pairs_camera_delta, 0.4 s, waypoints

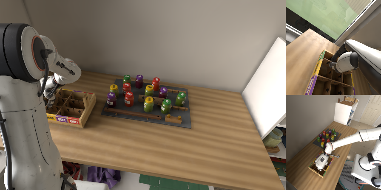R -495 48 868, -19 70 69, -94 -33 7, 0, tips 23 59 176, 25 76 178, 9 64 89, -14 61 79, -32 59 72. Base. Camera 743, 7 -74 -67

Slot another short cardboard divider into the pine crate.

position x=-1 y=+14 z=+13 rotation rx=+0.0 ry=-0.1 rz=-0.4 thumb thumb_x=+5 thumb_y=+22 thumb_z=-9 index index_x=+2 index_y=-22 index_z=-10 middle middle_x=+0 middle_y=+0 middle_z=+0 ring ring_x=-1 ring_y=+0 ring_z=+0 little little_x=+1 little_y=+0 little_z=+1 | base forward=+0 left=+0 turn_left=+0.0
